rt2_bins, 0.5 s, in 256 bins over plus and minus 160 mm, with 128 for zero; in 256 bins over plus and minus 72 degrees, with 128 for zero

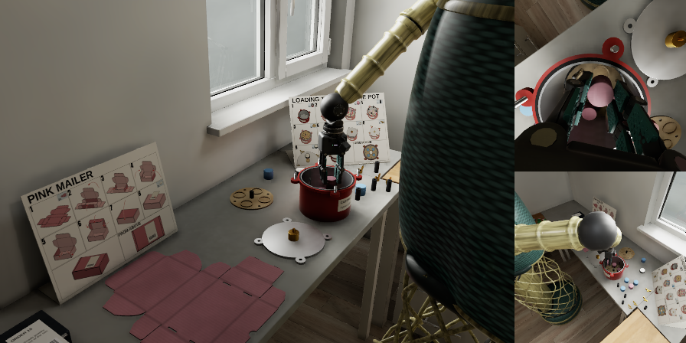R 636 -159 152, -5 2 -100, 45 90 -1, 33. Base. Camera -343 757 810, 76 -49 -44, -54 -84 0

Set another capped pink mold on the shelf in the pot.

0 128 128 68 128 128 128 186 128 128 128
